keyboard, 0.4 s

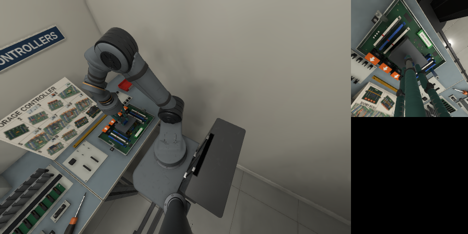R -329 644 355, 0 100 0, 88 -1 -48, 34. Base. Camera 752, 0 86 51, 100 0 0

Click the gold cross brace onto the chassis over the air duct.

> a91 r15 s9 z6
